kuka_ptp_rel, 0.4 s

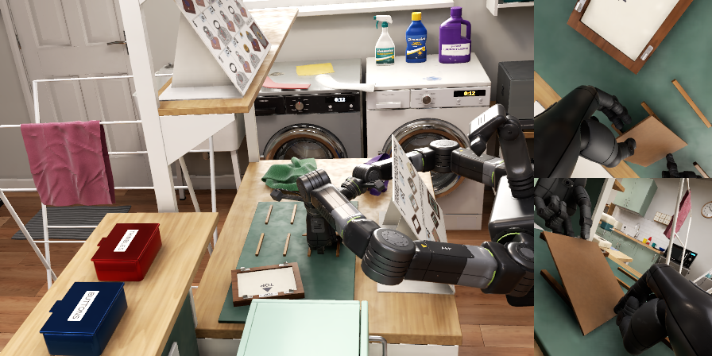R joints 101 38 -84 92 98 -23 3, 636 3 24, 16 57 -81, 60 59 54, 0, tips 22 44 81, 17 48 125, 6 43 75, -10 40 66, -23 39 60. L joints 130 39 -100 81 -62 86 -34, 599 137 82, 17 -78 -60, 16 -58 80, 20, tips 15 -30 124, 23 -65 125, 6 -66 125, -10 -40 65, -21 -40 59. Torso joints 117. Base. Camera 52 1511 975, 41 -81 -43, -91 -41 -9

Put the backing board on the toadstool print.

R: PTP_REL {A1 0.03, A2 0.02, A3 -0.02, A4 0.05, A5 -0.05, A6 0.02, A7 0.07}
L: PTP_REL {A1 -0.49, A2 -1.03, A3 0.07, A4 -0.23, A5 -0.23, A6 -0.64, A7 0.63}
L: GRIP(9.9)
L: SET_thumb({thumb_x -0.1, thumb_y -3.0, thumb_z 0.5})
L: SET_index({index_x 0.3, index_y 4.8, index_z 0.5})
L: SET_middle({middle_x 0.0, middle_y 6.0, middle_z 0.4})
L: SET_ring({ring_x 0.0, ring_y 0.0, ring_z 1.2})
L: SET_little({little_x -0.1, little_y 1.0, little_z 0.9})
